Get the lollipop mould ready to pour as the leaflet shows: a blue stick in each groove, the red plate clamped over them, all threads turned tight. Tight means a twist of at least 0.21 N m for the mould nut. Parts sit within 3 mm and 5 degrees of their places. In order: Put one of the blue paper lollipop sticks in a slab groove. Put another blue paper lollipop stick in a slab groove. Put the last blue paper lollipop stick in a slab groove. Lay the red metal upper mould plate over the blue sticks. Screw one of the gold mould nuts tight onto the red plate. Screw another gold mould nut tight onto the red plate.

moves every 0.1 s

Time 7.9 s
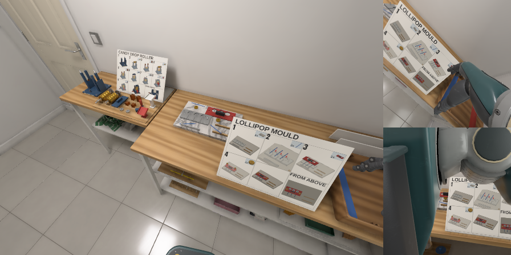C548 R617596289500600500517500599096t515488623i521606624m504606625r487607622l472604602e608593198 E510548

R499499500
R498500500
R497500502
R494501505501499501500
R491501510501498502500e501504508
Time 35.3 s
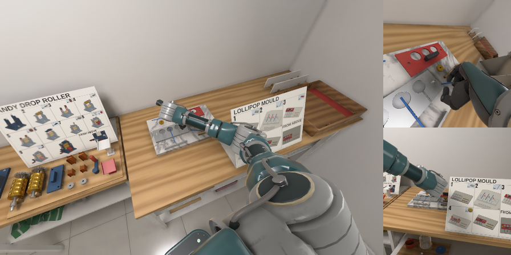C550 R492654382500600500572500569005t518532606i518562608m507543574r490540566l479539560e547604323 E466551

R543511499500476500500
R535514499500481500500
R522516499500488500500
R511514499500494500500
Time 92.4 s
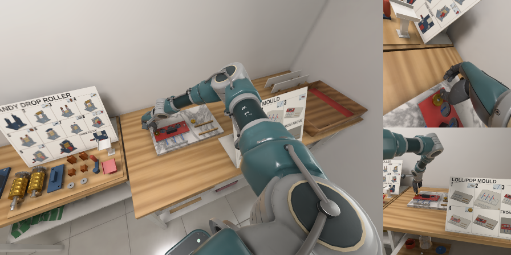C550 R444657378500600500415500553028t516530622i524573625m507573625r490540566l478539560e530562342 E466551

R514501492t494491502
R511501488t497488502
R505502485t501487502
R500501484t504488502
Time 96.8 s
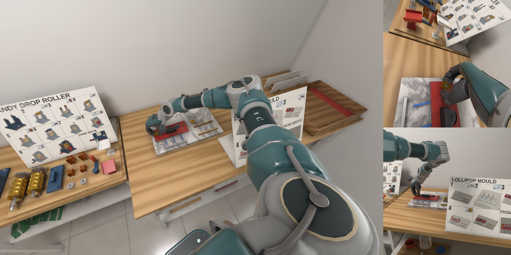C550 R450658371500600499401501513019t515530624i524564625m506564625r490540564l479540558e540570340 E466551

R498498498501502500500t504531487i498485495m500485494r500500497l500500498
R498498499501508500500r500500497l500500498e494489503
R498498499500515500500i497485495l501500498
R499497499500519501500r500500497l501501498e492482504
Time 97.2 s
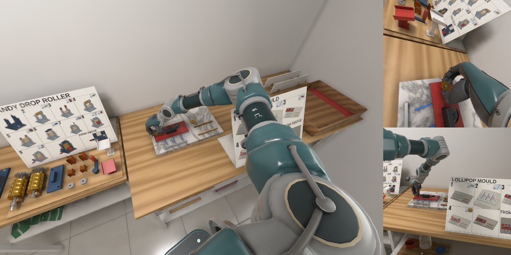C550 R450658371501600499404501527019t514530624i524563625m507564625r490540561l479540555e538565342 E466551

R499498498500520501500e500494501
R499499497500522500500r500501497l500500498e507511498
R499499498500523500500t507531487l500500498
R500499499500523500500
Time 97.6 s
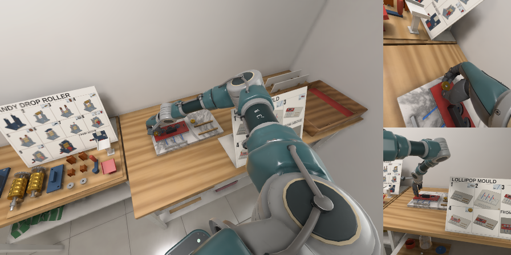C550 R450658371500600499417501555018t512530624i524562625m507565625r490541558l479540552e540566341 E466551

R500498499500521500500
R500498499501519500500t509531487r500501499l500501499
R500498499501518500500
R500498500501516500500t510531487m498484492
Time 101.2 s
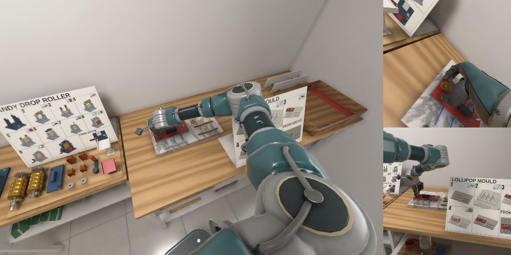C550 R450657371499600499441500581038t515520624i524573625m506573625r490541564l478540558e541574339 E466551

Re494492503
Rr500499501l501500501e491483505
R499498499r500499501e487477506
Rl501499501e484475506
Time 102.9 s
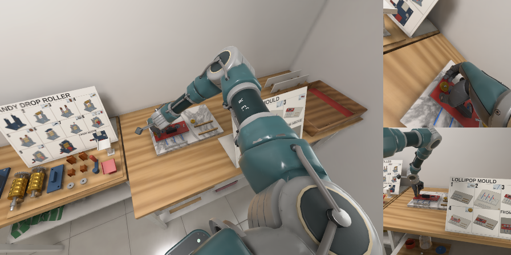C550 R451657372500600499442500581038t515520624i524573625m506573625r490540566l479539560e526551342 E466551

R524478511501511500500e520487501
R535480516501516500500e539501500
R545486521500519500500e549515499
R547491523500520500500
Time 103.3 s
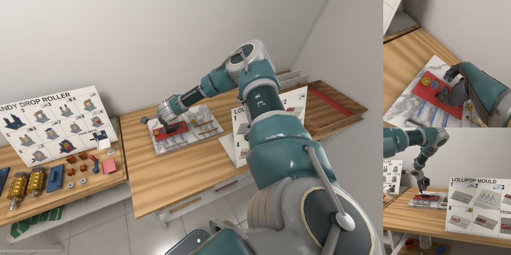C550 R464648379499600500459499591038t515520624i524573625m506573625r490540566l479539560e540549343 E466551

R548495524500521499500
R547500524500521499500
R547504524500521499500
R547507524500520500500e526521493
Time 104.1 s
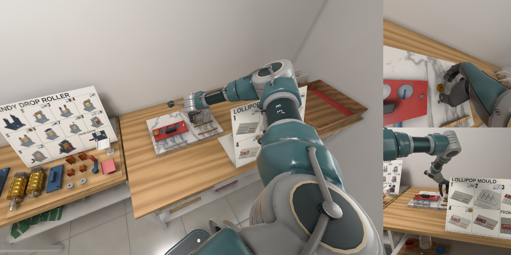C550 R497654398500600500510500600038t515520624i524573625m506573625r490540566l479539560e555559339 E466551

R502511500
R500504498
hold
hold
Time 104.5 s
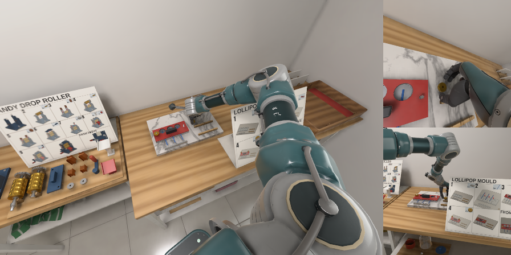C550 R498659398500600500512500599038t515520624i524573625m506573625r490540566l479539560e554561339 E466551

hold
R499501499
R499504498501500499500
R499505498
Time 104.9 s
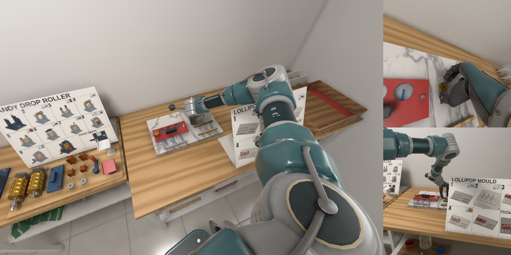C550 R498661398500600500512500599038t515520624i524573625m506573625r490540566l479539560e554562339 E466551

R500505498
R500505499
R500505499
R500504499
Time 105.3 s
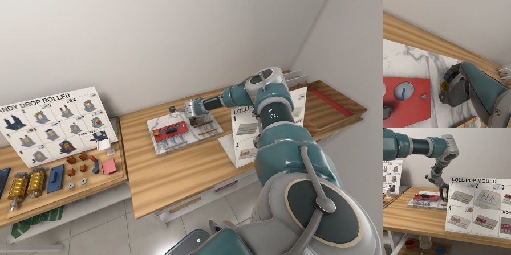C550 R498663399501600501512499599038t515520624i524573625m506573625r490540566l479539560e553563339 E466551

R499501498500499500500
hold
Rt500500501
Ri500501501
Rt500505500i500495500m500494500
Rt500510500i500489500m500490500
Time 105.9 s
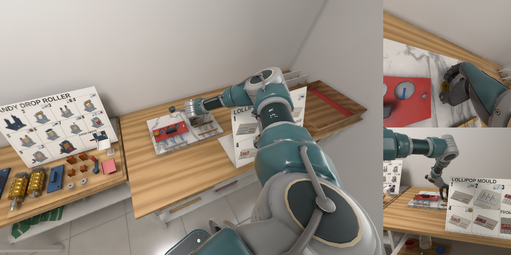C550 R498663399501600500511500599036t514521624i524573625m506572625r490540566l479539560e552563340 E466551

Rt501504500i500499500m500499500
Rt501510498i500498499m500498499r500500498l500500498
Rt502515496i499495498m500495498r500500497l500500497
Rt502516496r500500497l501500497
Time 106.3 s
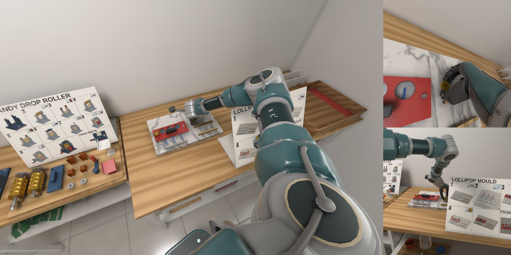C550 R498663399501600500511500599023t515529623i524567624m506566624r490540564l479539558e552564340 E466551

Rt501511498r500500497l501501497
Rr500500497
Rr500500497l500500498
Rr500500497l500500498
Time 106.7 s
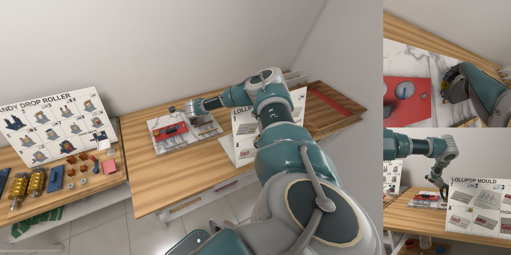C550 R498663399501600500511500599021t515530624i524567625m506566625r490540561l479540555e552563340 E466551

Rl500500498
Rr500501497l500501498
hold
Re493496503
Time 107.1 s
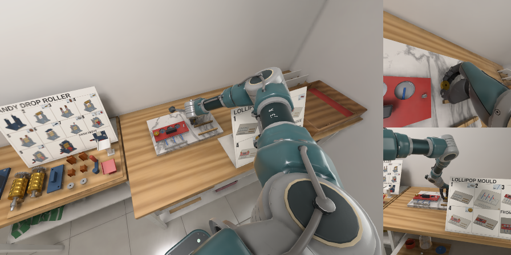C550 R498663399500600500511500599021t515530624i524567625m506566625r490541558l479541552e552563340 E466551

Rr500501499l500501499e489488504
Re485485505
R500499499e482483505
Rt500511497i499494499m500495498r500501499e480485505
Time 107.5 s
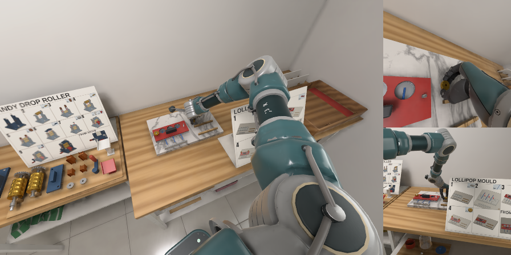C550 R498663398501600500511500599021t515530624i524567625m506566625r490542557l478541551e547557341 E466551

R500499500e479485504
Re484488502
R500498499
hold
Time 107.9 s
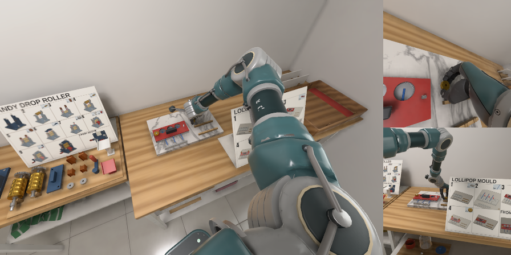C550 R498663398501600500511500599021t515530624i523566625m507566624r490542556l478541551e541552342 E466551

hold
R497492495500493500500
R493486492500484500500e520497498
R490483488500475500500e532499495
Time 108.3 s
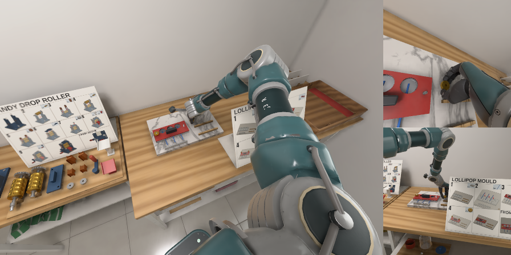C550 R497659397501600500497500600021t515530624i523566625m507566624r490542556l478541551e545550342 E466551

R489483486500469501500e536502493
R488483486500466501500e532503493
R487484486500464500500e527502493
R486486486499464500500
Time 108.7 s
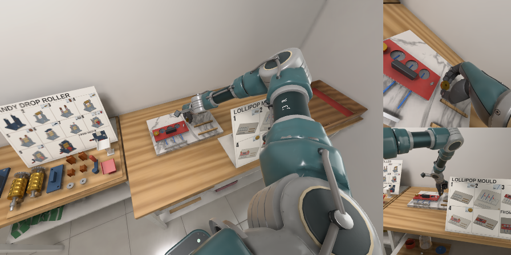C550 R491653391501600501449500586021t515530624i523566625m507566624r490542556l478541551e558551339 E466551

R486487486499465501500e503491499
R488490490500474501500e496490501
R493495493501483501500e492490502
R495496495501488500500e488488503
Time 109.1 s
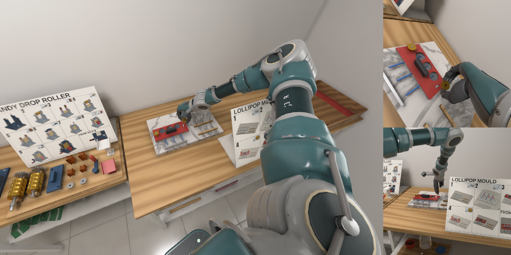C550 R488650388500600500423500564021t515530624i523566625m507566624r490542556l478541551e558546339 E466551

R497497495501489500500e494496501
R496502494500490500500e501507500
R497510493500492500500e507521499
R498510494500495500500e510522498
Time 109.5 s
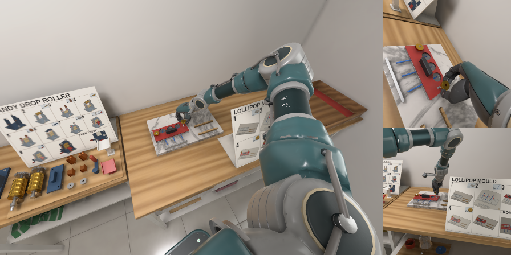C550 R486652387500600500416500554021t515530624i523566625m507566624r490542556l478541551e558548339 E466551

R500505496e506514498
Re503506499
hold
hold
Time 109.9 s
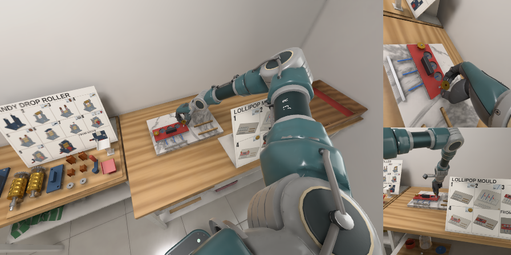C550 R486652387499600500415500553021t515530624i523566625m507566624r490542556l478541551e559551339 E466551

R499499497
R499500497
R498502496
R499504497
R499505497e506514497
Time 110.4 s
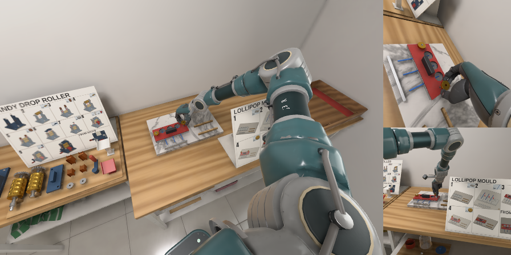C550 R486653387499600500415500553021t515530624i523566625m507566624r490542556l478541551e558551339 E466551

R500505497e507514497
R501505497e504511498
R499504497e501508499
R499505497e501509499
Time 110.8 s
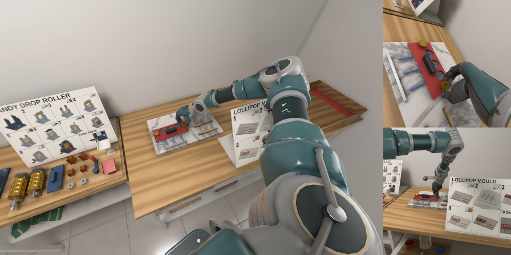C550 R486656387499600500415499553021t515530624i523567625m507566624r490542556l478541551e560556338 E466551

R500504497e502510499
Re502506499
R500500497
hold
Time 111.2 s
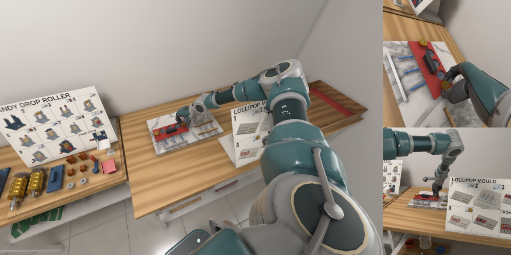C550 R486657387499600500415499553021t515530624i523567625m507566624r490542556l478541551e560557338 E466551

hold
Rt501506498i500497499m499497499
R500500497500501500500t500501500i500499500m500499500
Rt500499500i500501500m500501500e502506499
Rt500498500i500501500m501502500
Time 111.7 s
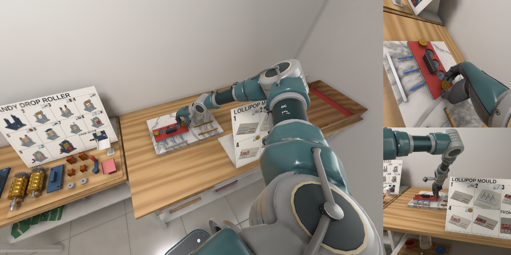C550 R486657387499600500416499554023t515529624i524568625m507567625r490542556l478541551e561558338 E466551

R500501497500501500500t500498500i500502500m500502500e502507499
R497500497t500497500i500502500m500502500e501506499
R488499498500500500500t500493500i500506500m500505500r500498502l500499502e495509501
R479498499501498499500i500505500r500498506l500499503e488508503
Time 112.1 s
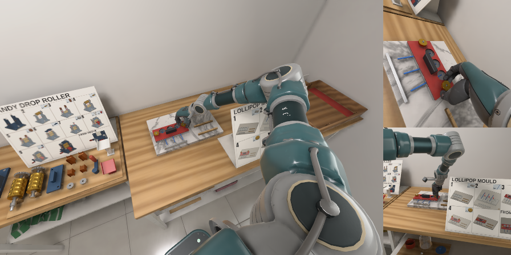C550 R484658387499600500416499554031t514525624i524571625m507570625r490542557l478541552e561560337 E466551

R478499499t500495500i500502500l501497504
R482498500t501500500l501499505
R487498504t501506500r500500502
R490498507t500509499r500500502l500500503
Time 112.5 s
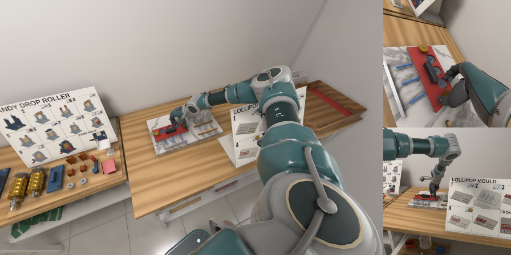C550 R478658387500600500415500553047t517511625i524573625m507573625r490540562l479539557e555562339 E466551

R495498511t498512499r500500502
R500498512t495514499r500500502l500500502
R505498512t492513499r500500502
R511499508t491506499
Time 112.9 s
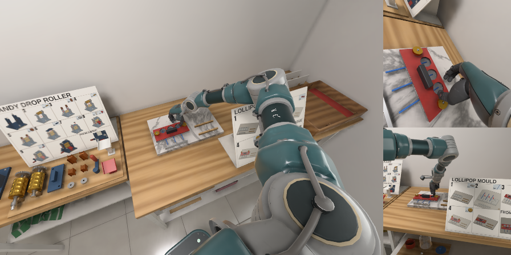C550 R477658392500600500415500553031t520527624i524573625m507573625r490540565l479539560e554564339 E466551

R515500502t491499500
R516500497t492493501
R513501491t495488502
R510501487t498485502
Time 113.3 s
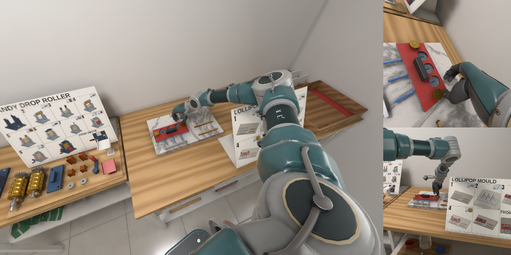C550 R482657392500600501415499553026t509532622i524573625m507573625r490540566l479539560e558564338 E466551

R504501484t502484502e505495499
R499500484t505487502e502494500
R493498487t507493501e497495502
R490498491t506498500e495498502
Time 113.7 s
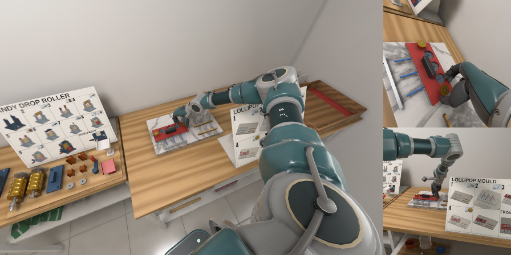C550 R482658388500600501415500553044t511514625i524573625m507573625r490540566l479539560e559561338 E466551

R488499495t505501500e491500503
R488499499t504504500
R490499503t502507500
R492499506t500509500
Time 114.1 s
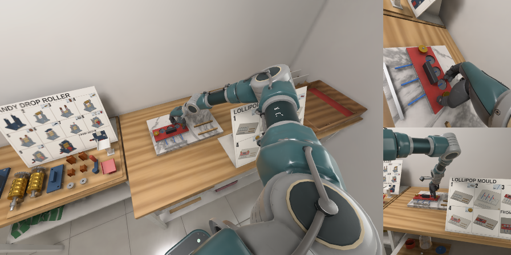C550 R478658388500600500415500553047t519511625i524573625m507573625r490540566l479539560e555561339 E466551

R496498509t498511500
R500498511t495512499
R506499511t492511499
R511499508t491507499
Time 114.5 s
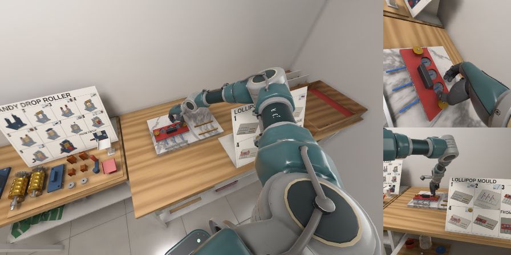C550 R477658391500600500415500553036t523522624i524573625m507573625r490540566l479539560e554564340 E466551

R515499504t489502499
R516500498t489496500
R514501492t492491501
R511501488t496487502
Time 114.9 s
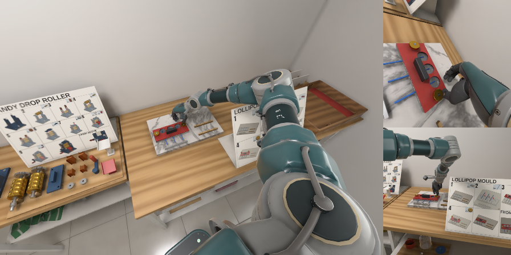C550 R481657392499600501415499553025t510533622i524573625m507573625r490540566l479539560e558564338 E466551

R505501484t500485502
R500501483t504486502e502494500
R494499486t507492501e498494501
R490498490t507497501e495498502
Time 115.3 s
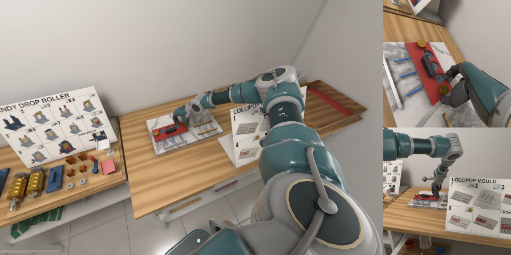C550 R482658388500600501415499553043t510515624i524573625m507573625r490540566l479539560e558561338 E466551

R488499494t506501501e493500502
R488499498t505504500e490501503
R489499503t503507500e489503503
R492499507t501509499e491505502
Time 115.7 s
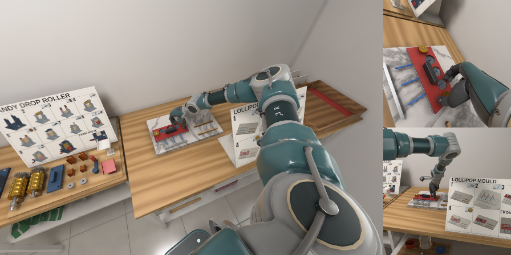C550 R478658387500600500415500553047t518511625i524573625m507573625r490540566l479539560e555561339 E466551

R496499510t499511499
R500498511t495513499
R507499510t493511499
R512499509
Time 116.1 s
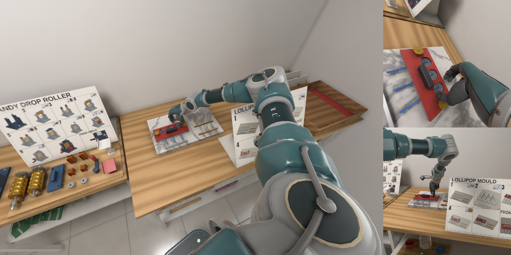C550 R477658391500600500415500553035t524524624i524573625m507573625r490540566l479539560e554563340 E466551

R515499504t488503500
R516501498t489496500
R514502492t490491501
R512502487t494486502
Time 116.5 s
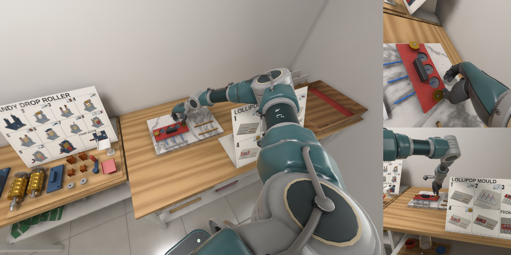C550 R481657392499600501415499553024t510534621i524573625m507573625r490540566l479539560e557563338 E466551

R506501484t499484503
R501501483t503484503
R494500486t507490502
R491499489t508496501
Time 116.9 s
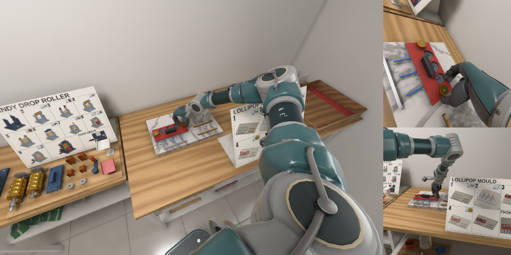C550 R482658388500600501415500553043t509515625i524573625m507573625r490540566l479539560e558561338 E466551

R488499494t507500500
R488499499t505503500
R490499503t503506499e493507501
R492499506t501508499
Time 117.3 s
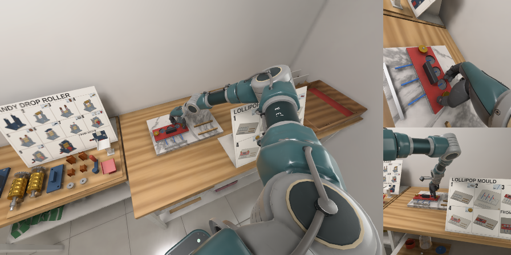C550 R478658387500600500415500553048t518510625i524573625m507573625r490540566l479539560e556562339 E466551

R496499509t499511499
R500498511t496512499
R506499511t493512499
R511499509t491509499
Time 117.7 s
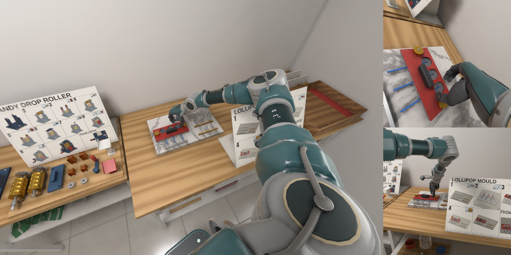C550 R477658391500600500415500553037t526521624i524573625m507573625r490540566l479539560e555564339 E466551

R515499506
R517500499t487498500
R515502492t488492501
R513502487t491487502
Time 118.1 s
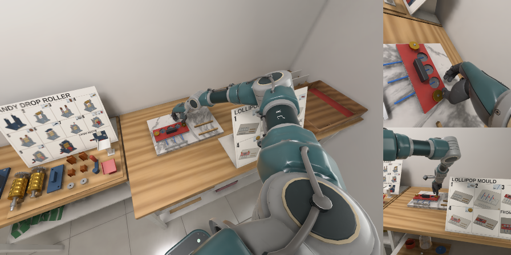C550 R481657392499600501415499553023t512535621i524573625m507573625r490540566l479539560e558564338 E466551

R512502481t496483503
R512502478t501483503
R506500483t505488502
Rt506498501
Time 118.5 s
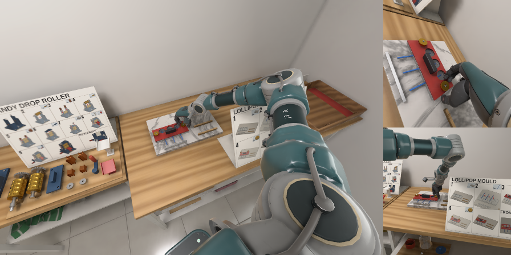C550 R485658387500600501415499553042t509517624i524573625m507573625r490540566l479539560e562562337 E466551

Rt506503500
Rt504505500
hold
hold
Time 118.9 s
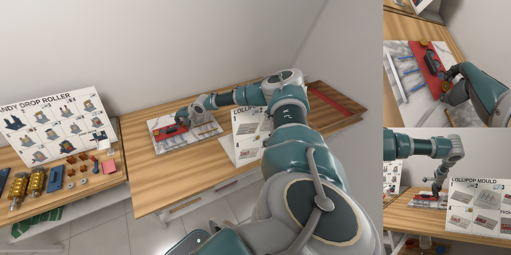C550 R485658387500600500415500553038t514520625i524573625m507573625r490540566l479539560e563562336 E466551

R500498497
R500498497
hold
hold
hold
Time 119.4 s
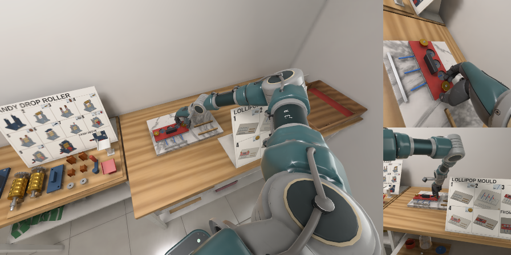C550 R485658386500600501415500553038t514520625i524573625m507573625r490540566l479539560e563562336 E466551

R490499498e490499504
R481499499499500500500
R478499500
R484499501
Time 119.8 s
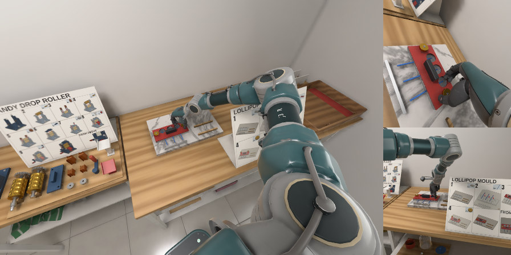C550 R480658387500600499415501553043t515515625i524573625m507573625r490540566l479539560e558562338 E466551

R488498504t500506499
R491498507t499509499
R495498511t497511498
R501498512t495511498
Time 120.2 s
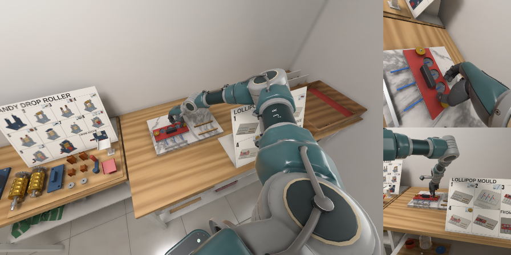C550 R476658390500600499415501553039t522519624i524573625m507573625r490540566l479539560e555564339 E466551

R507499510t492508499
R512499509t490504499
R514500503t491498500
R515500497t492494501
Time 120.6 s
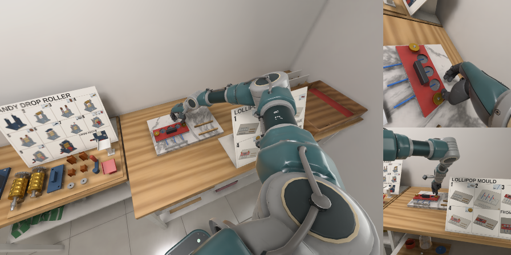C550 R479658393499600499415500553026t513532622i524573625m507573625r490540566l479539560e556565338 E466551

R513500491t495490502
R511501488t498486503
R505501485t502485503
R500501483t506486502e501494501
